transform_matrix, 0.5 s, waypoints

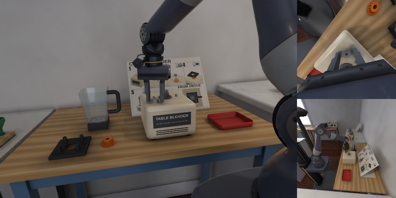R 472 169 151, -1 0 -100, 53 85 0, 42. Camera -112 303 335, 94 -18 -29, -20 -98 -5
matrix: -0.848 0.529 -0.006 0.472 0.529 0.848 0.003 0.169 0.007 0.000 -1.000 0.151; gripper: 0.042

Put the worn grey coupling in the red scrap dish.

matrix: -0.911 0.412 -0.005 0.499 0.411 0.911 0.002 0.139 0.005 0.000 -1.000 0.189; gripper: 0.052
